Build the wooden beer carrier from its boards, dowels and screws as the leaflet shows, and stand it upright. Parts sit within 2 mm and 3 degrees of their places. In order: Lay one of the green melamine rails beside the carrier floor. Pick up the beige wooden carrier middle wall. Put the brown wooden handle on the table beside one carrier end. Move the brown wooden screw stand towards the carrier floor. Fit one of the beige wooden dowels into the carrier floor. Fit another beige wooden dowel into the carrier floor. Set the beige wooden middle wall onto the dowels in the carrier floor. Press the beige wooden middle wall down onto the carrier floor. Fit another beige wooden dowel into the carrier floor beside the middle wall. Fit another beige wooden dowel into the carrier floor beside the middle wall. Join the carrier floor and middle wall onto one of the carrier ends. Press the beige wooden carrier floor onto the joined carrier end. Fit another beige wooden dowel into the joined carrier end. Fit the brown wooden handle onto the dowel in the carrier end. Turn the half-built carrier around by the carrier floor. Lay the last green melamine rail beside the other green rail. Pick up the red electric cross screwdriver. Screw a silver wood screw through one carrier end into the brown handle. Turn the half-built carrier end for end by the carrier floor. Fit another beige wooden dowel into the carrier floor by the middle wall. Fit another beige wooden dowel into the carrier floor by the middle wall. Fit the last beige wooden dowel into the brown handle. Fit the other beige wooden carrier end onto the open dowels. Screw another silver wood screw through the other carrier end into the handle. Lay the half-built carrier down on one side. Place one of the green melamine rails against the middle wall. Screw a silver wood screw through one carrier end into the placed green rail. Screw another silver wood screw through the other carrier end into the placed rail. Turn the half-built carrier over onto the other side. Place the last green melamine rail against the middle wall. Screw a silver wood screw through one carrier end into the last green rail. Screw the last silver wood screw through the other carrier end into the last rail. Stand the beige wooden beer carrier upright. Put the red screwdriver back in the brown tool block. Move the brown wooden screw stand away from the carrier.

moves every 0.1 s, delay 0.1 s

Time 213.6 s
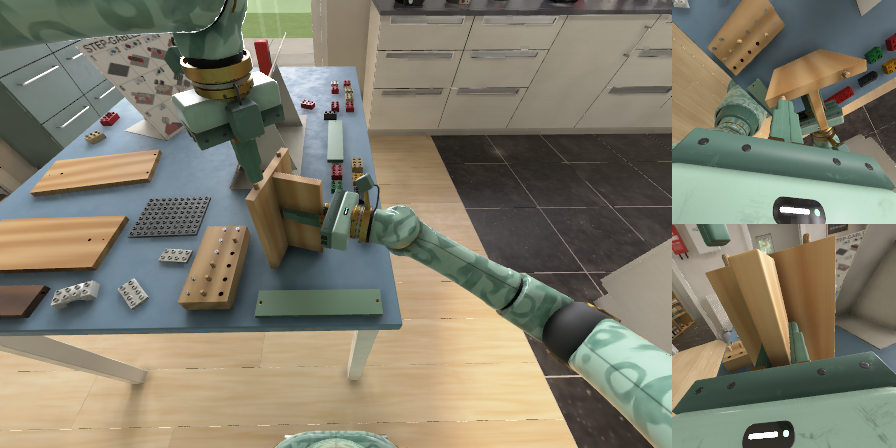C551 R477590334403499526526500597015e587594275 L470565324501600499578500563000e405513291 E500550

L500513499
L499516500
L499517500
hold
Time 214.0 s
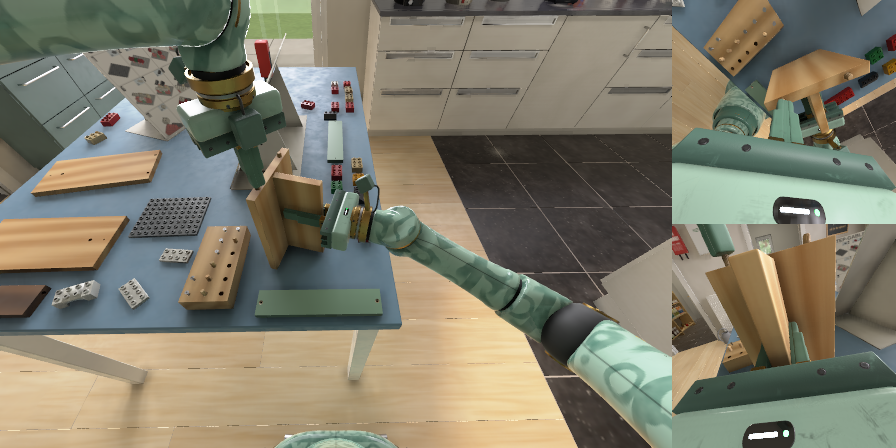C551 R477590335403498526526500597015e586595275 L470567324501600501578498563000e404515292 E500550

hold
L499504500
L497492499
L488485493
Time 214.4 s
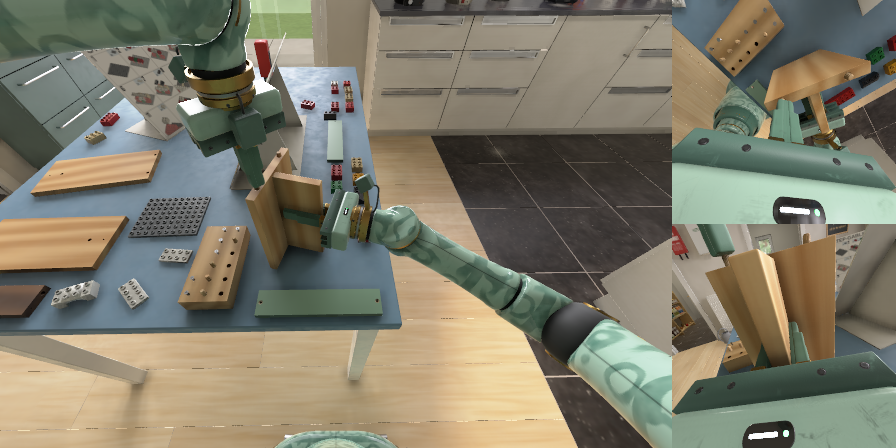C551 R476590334403498526526500597015e586594275 L470567324501600500578500563000e405514291 E500550

L477484486
L465499480
L458515477
L455524475
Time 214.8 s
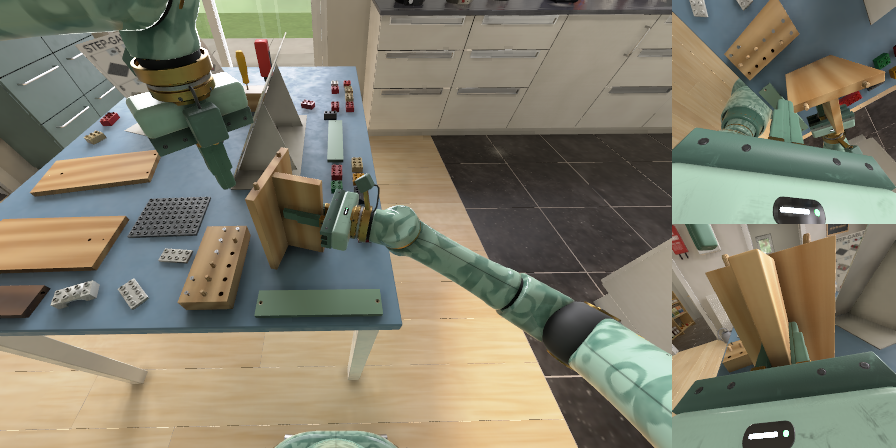C551 R477590334403499526526500597015e587594275 L456566316501600500577499563000e392514283 E500550

L455525474500500501500e460524470
L456524474
R500499500 L458523476
R500488500 L464520480
